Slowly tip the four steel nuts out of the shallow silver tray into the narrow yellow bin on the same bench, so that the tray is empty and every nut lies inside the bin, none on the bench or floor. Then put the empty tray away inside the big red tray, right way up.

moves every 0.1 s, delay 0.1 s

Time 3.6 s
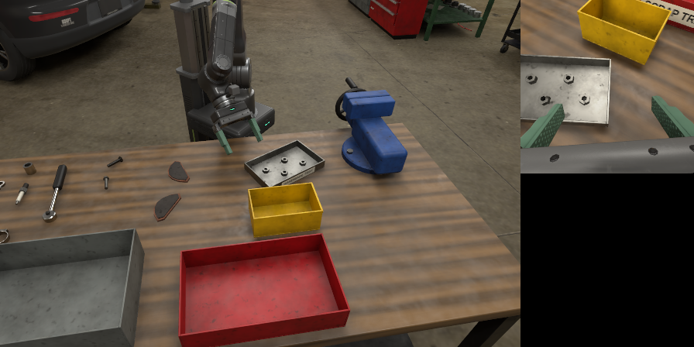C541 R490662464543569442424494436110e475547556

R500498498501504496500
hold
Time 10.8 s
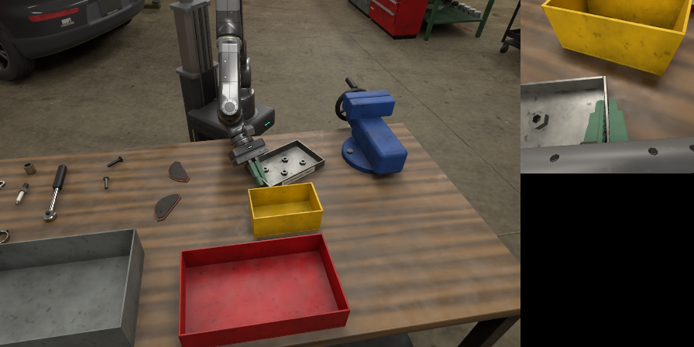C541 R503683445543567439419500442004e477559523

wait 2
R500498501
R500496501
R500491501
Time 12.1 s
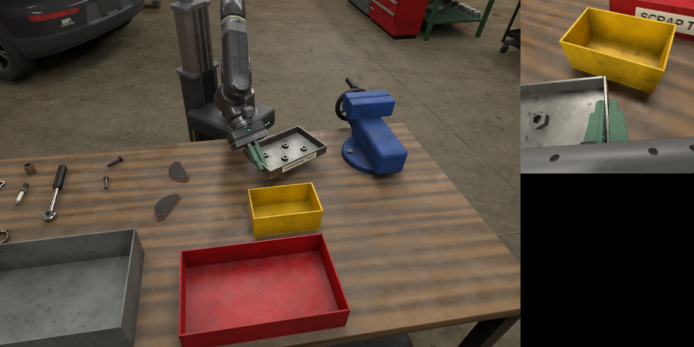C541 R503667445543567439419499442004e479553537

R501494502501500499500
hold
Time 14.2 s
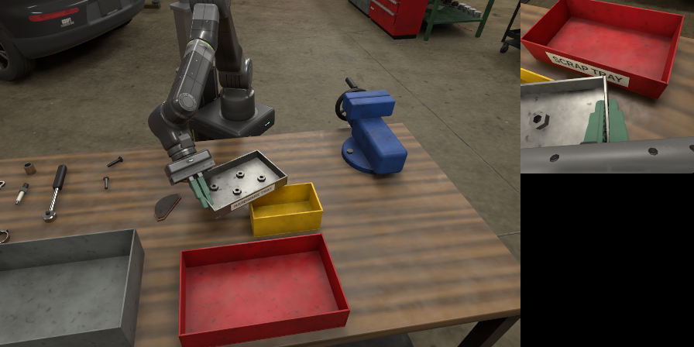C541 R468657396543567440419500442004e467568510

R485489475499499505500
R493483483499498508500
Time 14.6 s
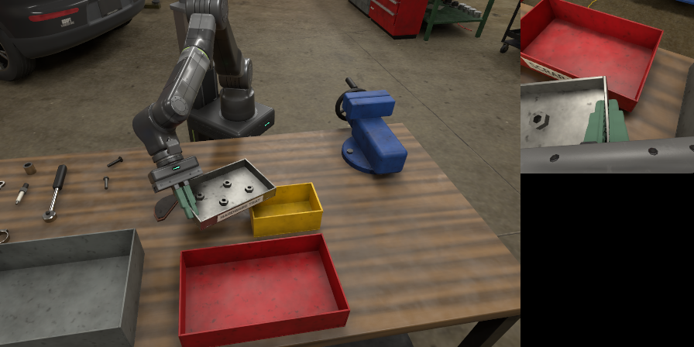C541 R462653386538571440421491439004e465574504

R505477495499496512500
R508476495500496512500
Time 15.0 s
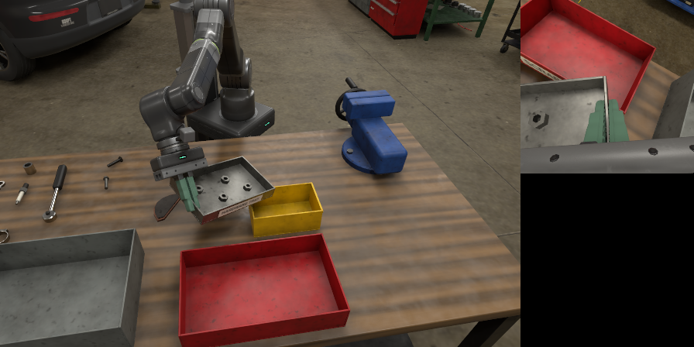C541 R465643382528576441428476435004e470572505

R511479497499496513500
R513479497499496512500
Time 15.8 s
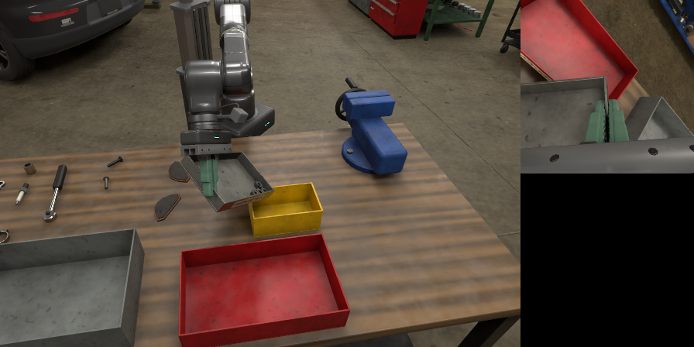C541 R476628378503580440453448429004e482571506

R519486499500496512500
R520487499499496513500
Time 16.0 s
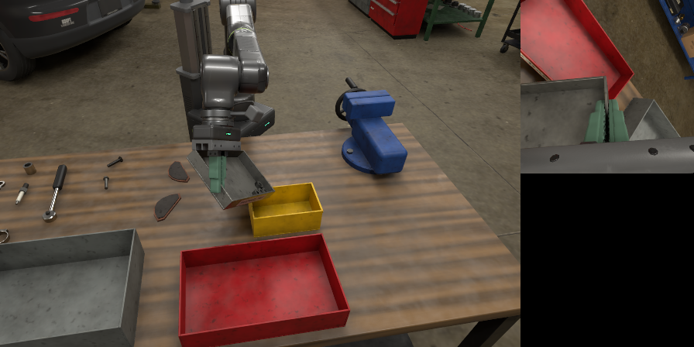C541 R480625378497579439460443428004e485572506

R520488500499496513500
R521489501499496513500
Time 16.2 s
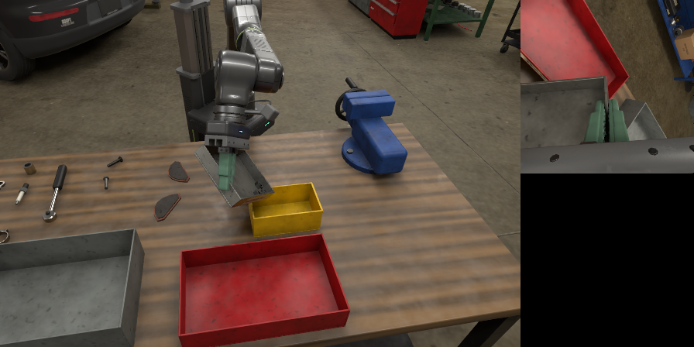C541 R485623377491578438468439428004e488572506

R521490501500496513500
R523492501500496512500
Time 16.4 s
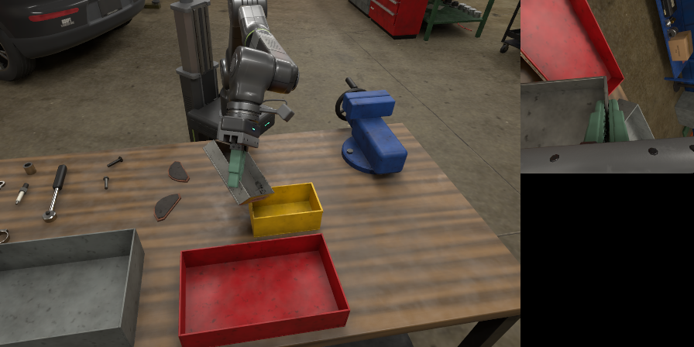C541 R489621377485576437477435428004e491573506

R523493501499496513500
R523495502499496513500
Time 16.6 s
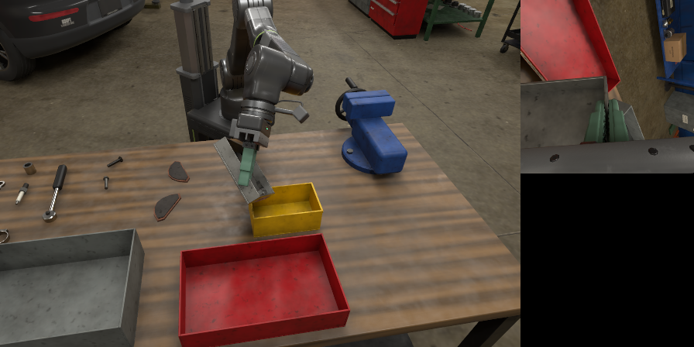C541 R494619376480574436485433427004e495574506

R523496502500496513500
R523498502500496513500
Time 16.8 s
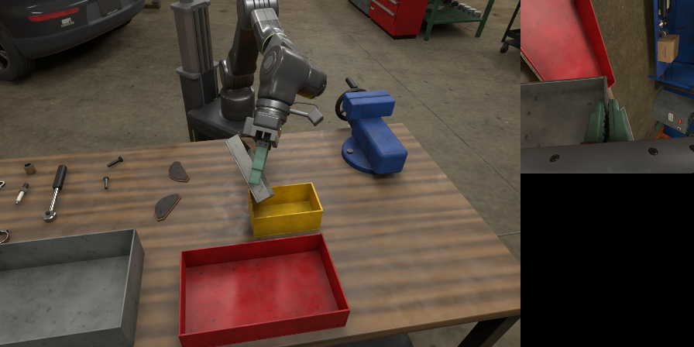C541 R499619376475571434494431428004e498574506

R522499503499496512500
R518499503499497510500
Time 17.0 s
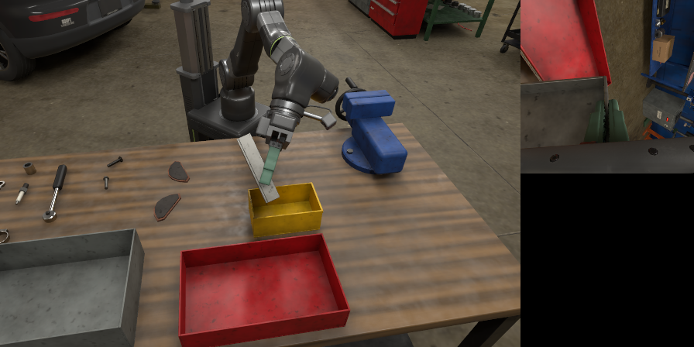C541 R504619376470568433504430428004e502576505

R513498503500498507500
R508499502501499505500
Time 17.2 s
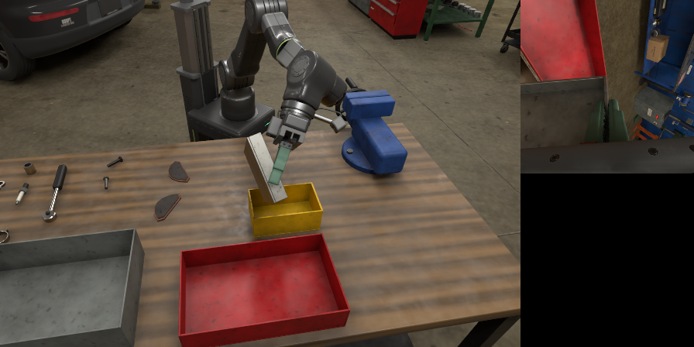C541 R508619377467565431510430429004e504576506

R503499503501499503500
R501499503
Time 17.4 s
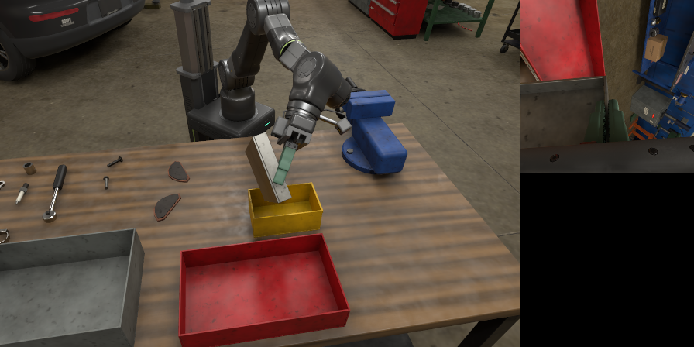C541 R510619377465564431513431429004e506577505

hold
hold
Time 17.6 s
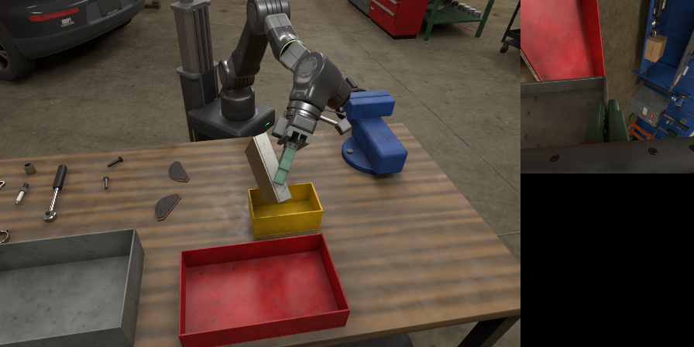C541 R510619377466564431513431429004e506577505

R500499502501500501500
hold
R501498503500500502500
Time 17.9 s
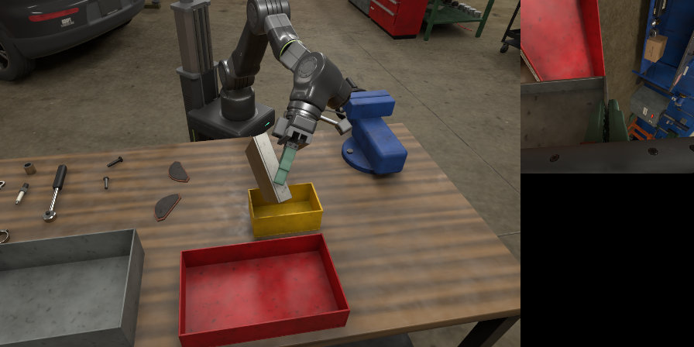C541 R510619377465564431513431429004e506577505

R502499504500500503500
R506501506499500505500
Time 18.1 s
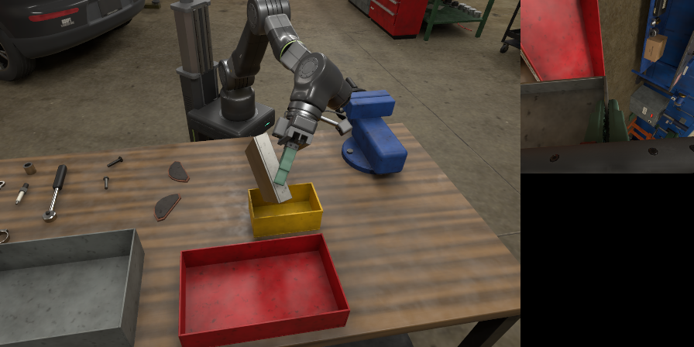C541 R510619377465563431514431429004e506577505

R510503507498500507500
R513505509497500509500
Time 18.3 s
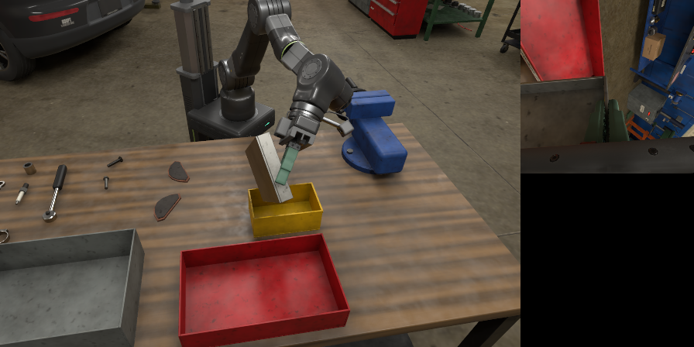C541 R512620378462560430517430431004e508577506

R513507510497500509500
R513508511498500509500
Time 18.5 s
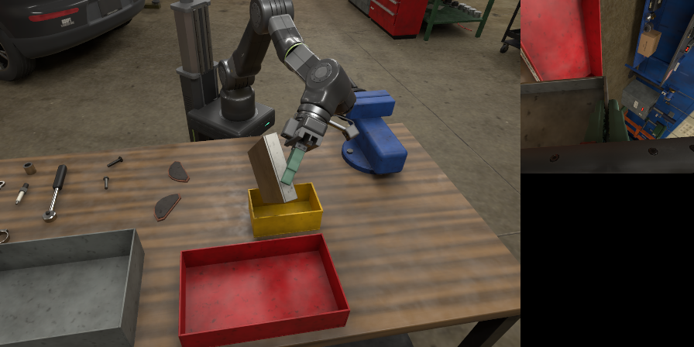C541 R514621379459557429520430432004e508577507

R513507510498500510500
R512507509498500510500
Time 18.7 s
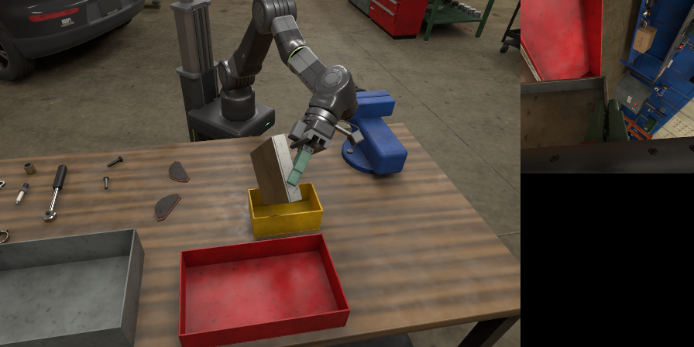C541 R517623381456553427525429434004e510577507

R512506508498500509500
R510504507498500507500
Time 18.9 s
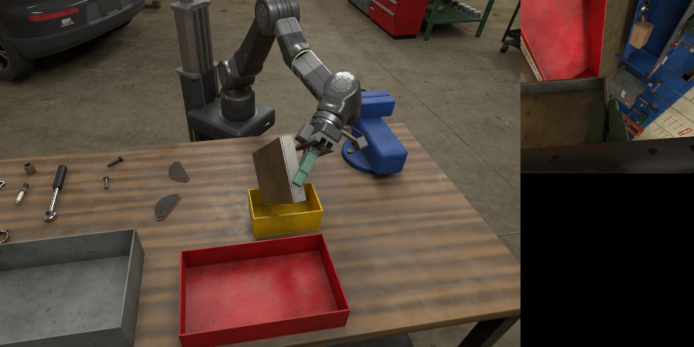C541 R520625383451547426531430436004e513579507

R510503506498500507500
R509502505498500507500
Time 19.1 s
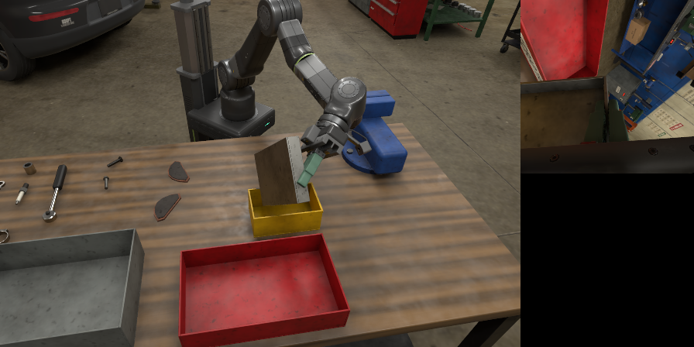C541 R522626384449543425534430437004e515579507

R509501505498500507500
R508500505498500506500
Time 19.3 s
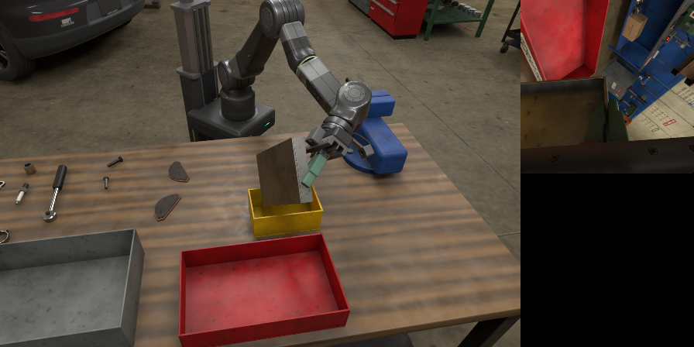C541 R524627384448540424537431438004e515580507

R508499505498500506500
R508500505499500507500
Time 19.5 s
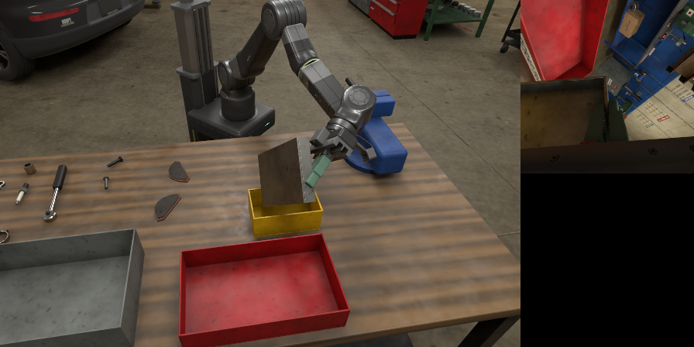C541 R526627385446536424540431439004e517581507

R509500505499500507500
R508501505498501507500
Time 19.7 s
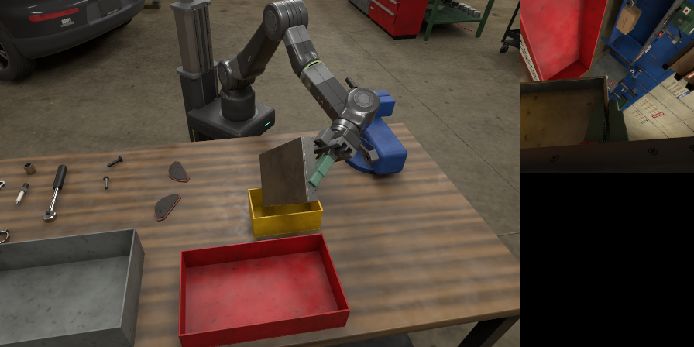C541 R528628386444531423544433441004e519583506

R508501506498500507500
R509501506498500507500
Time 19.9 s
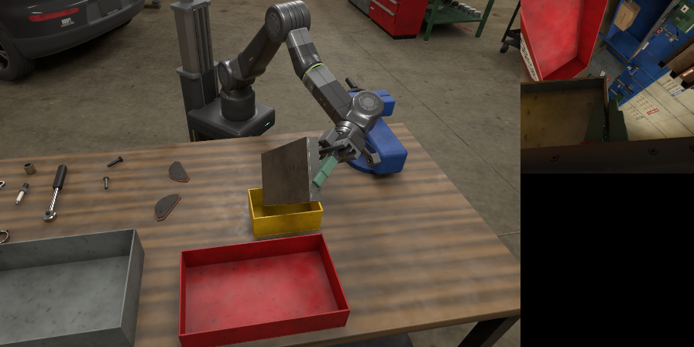C541 R530628386443528423546433441004e520583506

R510501506498500508500
R511503505497500509500
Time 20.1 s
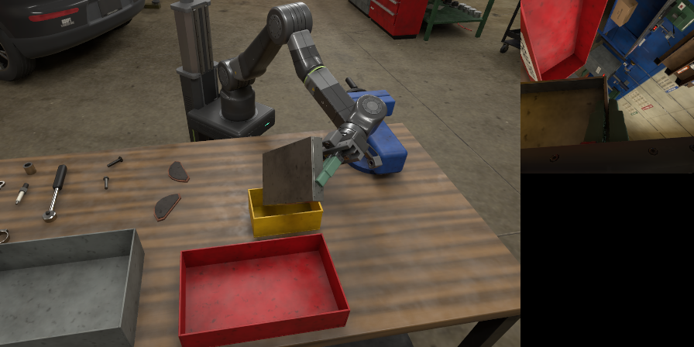C541 R532629387442524422549435443004e521584506

R512504506497500509500
R512504506497500509500
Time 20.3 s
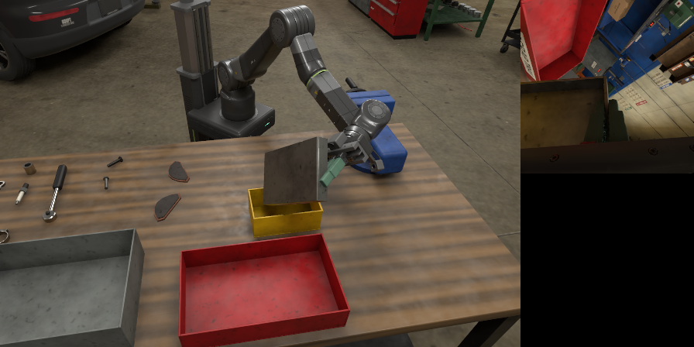C541 R534630388441519422553436444004e523586505

R511503506498500509500
R507502505498500506500
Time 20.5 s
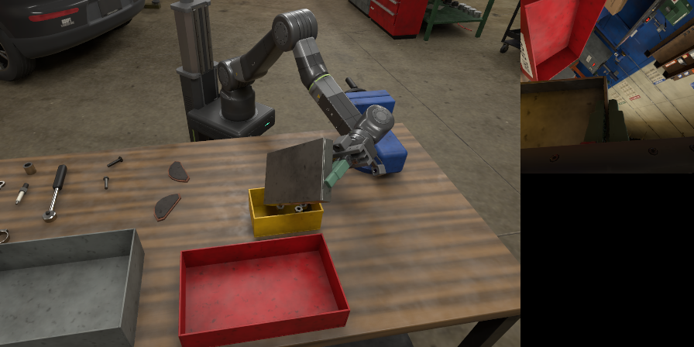C541 R537631389439513421557439446004e525589504

R504501503499500504500
hold
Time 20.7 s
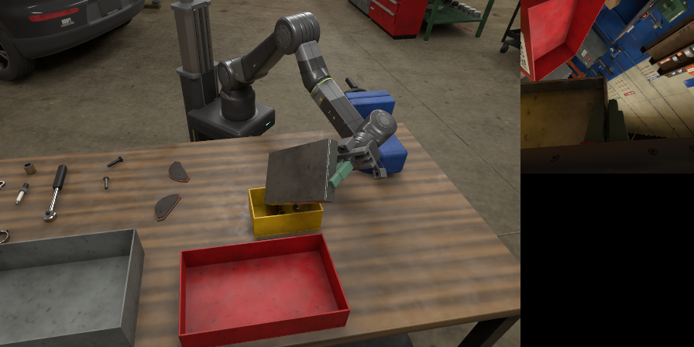C541 R539632390439509421560440447004e526590504

hold
R499498502
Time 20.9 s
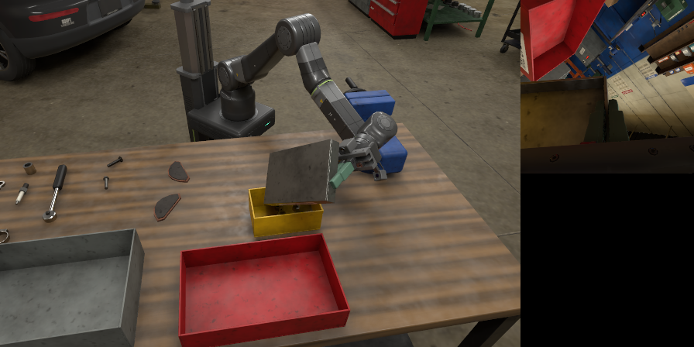C541 R539632390439508421561441447004e527591504

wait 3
R499498502
R499497502
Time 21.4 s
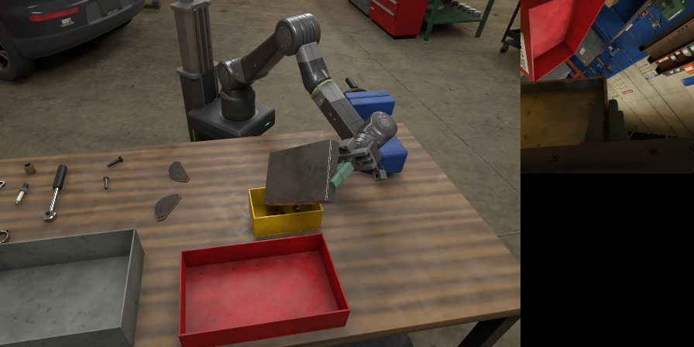C541 R539632390439508421561441447004e526591504

R499497502
hold
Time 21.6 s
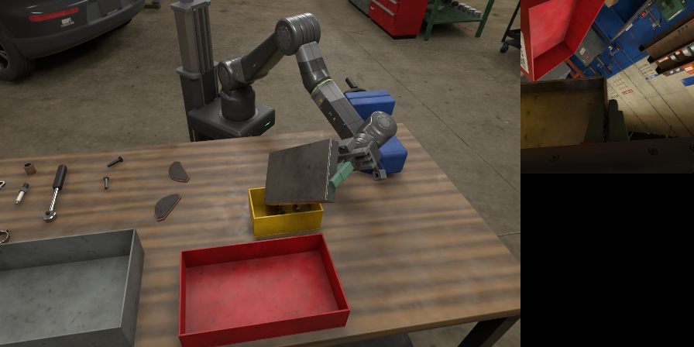C541 R539632390439508421561441447004e526591504

hold
R499495502
R499491502
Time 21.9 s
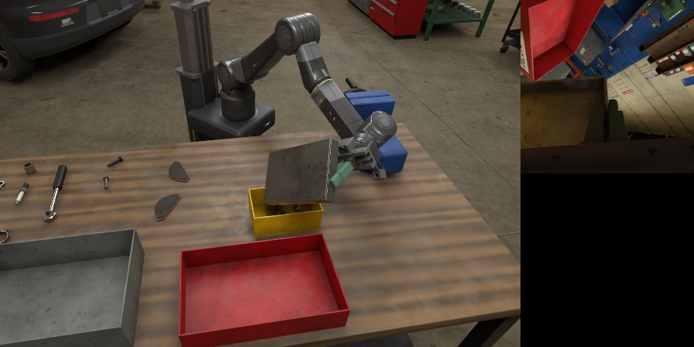C541 R539632390439508421561441447004e526591504

R498482501500500499500
R496474498500501496500
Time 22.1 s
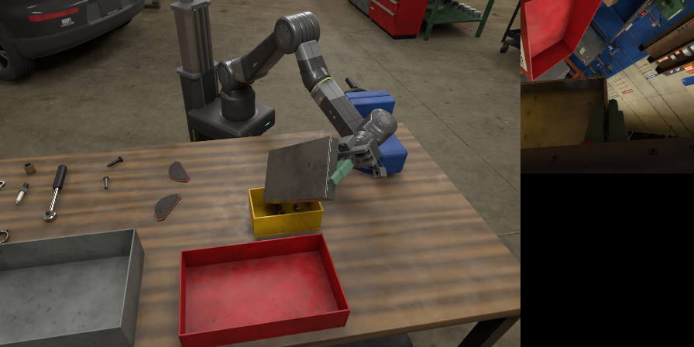C541 R539629390439508421561441447004e526590504

R490469495500502492500
R485469492499503488500
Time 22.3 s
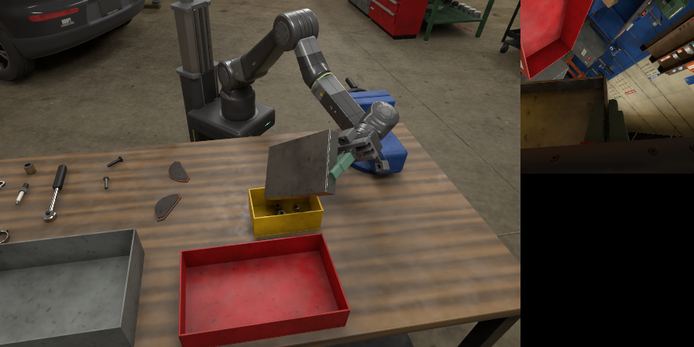C541 R537624389438511422557438446004e525588505

R483471491498504485500
R483474490498504483500
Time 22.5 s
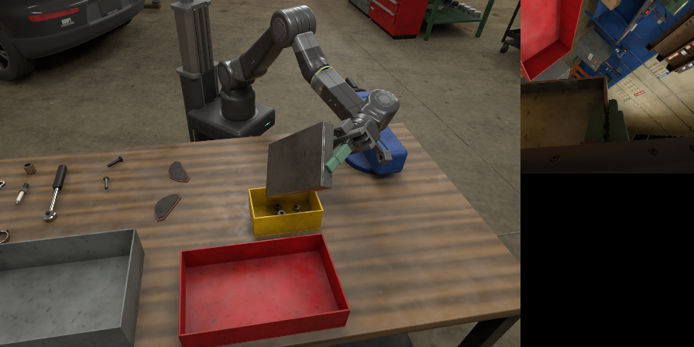C541 R534617387438516423549432446004e523586506

R482479489499504483500
R481484489499504483500
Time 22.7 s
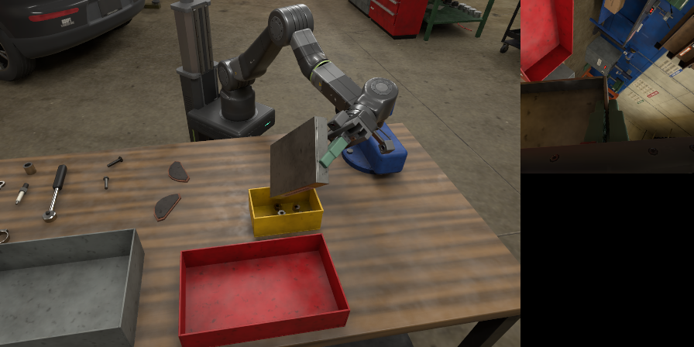C541 R530612384438524425537425446004e521585505

R482489489498504483500
R482492489498505483500
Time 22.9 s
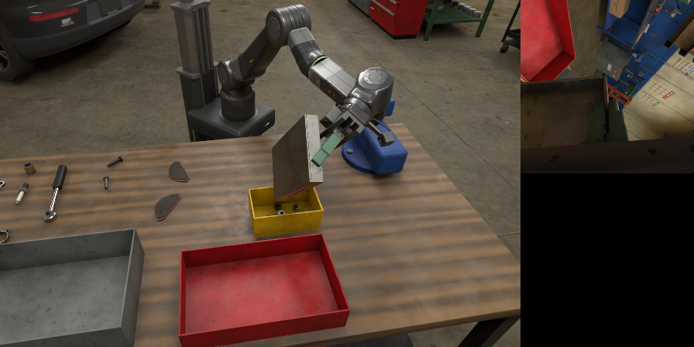C541 R526610381440531427525420446004e520585504

R482494489499505483500
R482495489499504483500
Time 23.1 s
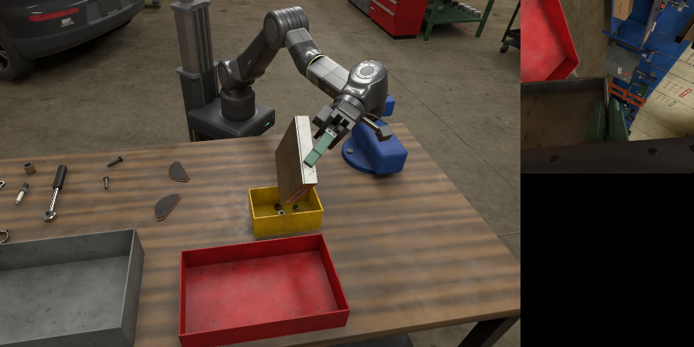C541 R522609378441538428512417446004e518586503

R482497489498504483500
R483499489498504483500
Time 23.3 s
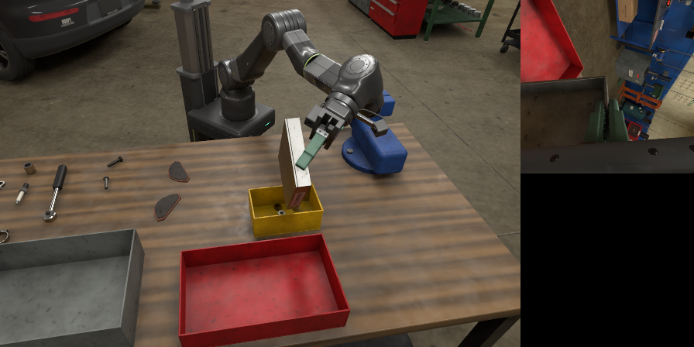C541 R518608375445545430499415447004e516587501

R483501489499504483500
R483502489499504482500
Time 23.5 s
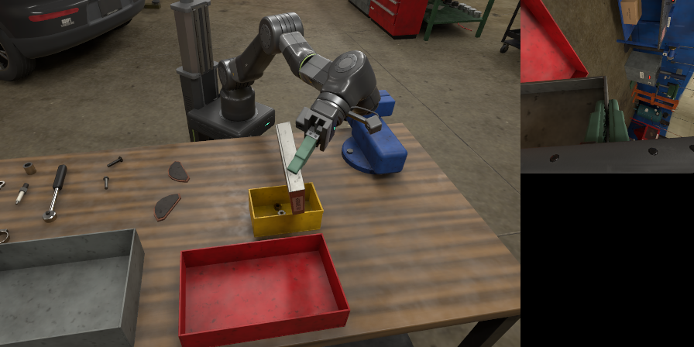C541 R514609371450552431483416449004e514589497

R482504489498504482500
R483507489498504483500
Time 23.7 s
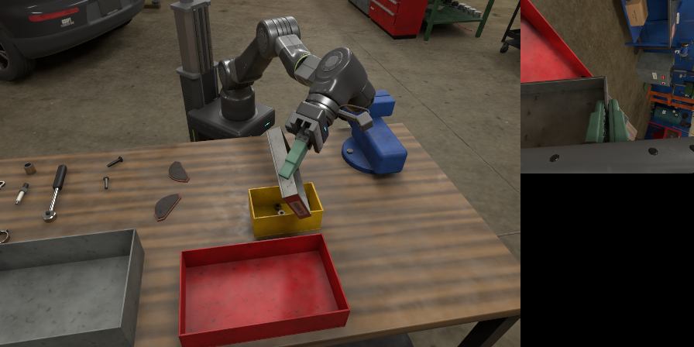C541 R510610368455558432470418451004e511591495

R483509490499504483500
R484512490499504482500
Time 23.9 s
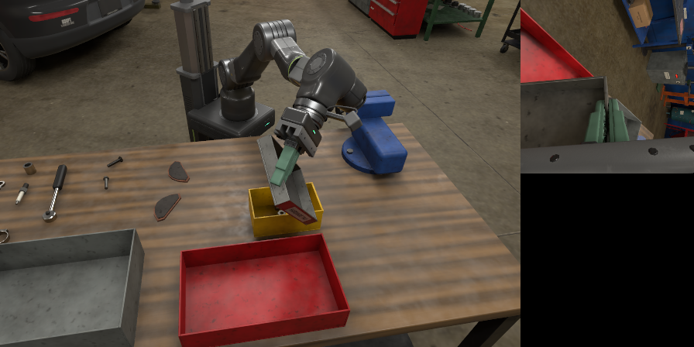C541 R508612366459561432461421452004e510591494

R483514489498504482500
R483516489498504482500
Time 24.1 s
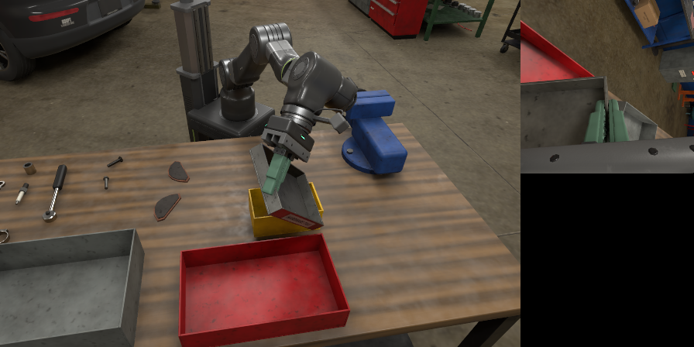C541 R504615364466566433449427455004e507593492

R483518489499504482500
R484520489499504482500
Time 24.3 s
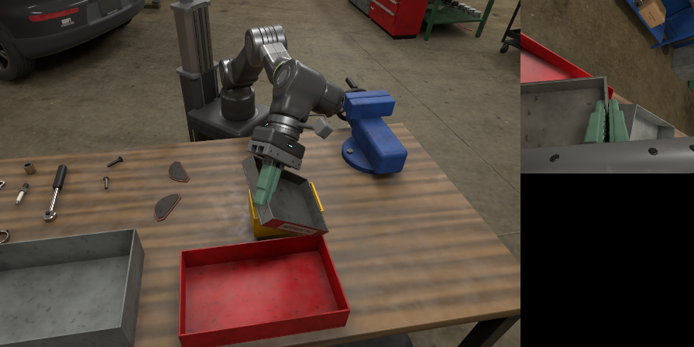C541 R501619360473569433438434458004e504594490

R484522489498504482500
R484524489498504482500
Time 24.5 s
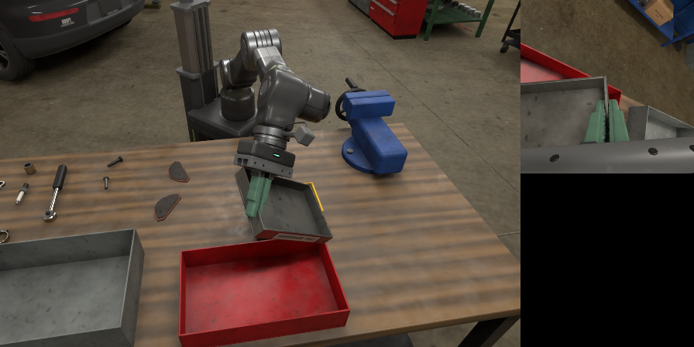C541 R497624357480571432428442461004e501595488

R483525489499504482500
R483528489499504482500
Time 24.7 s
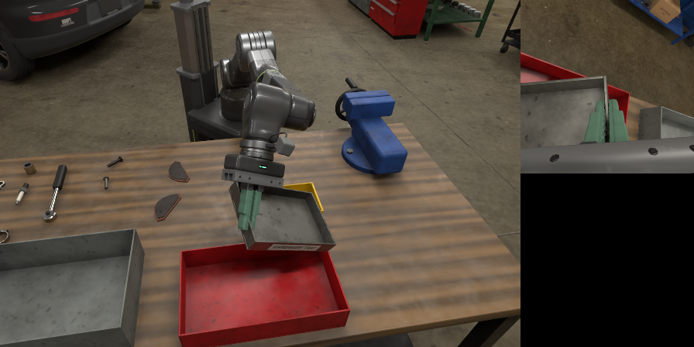C541 R494629354487572432420452464004e497596487

R484533489498504482500
R484538489498504482500
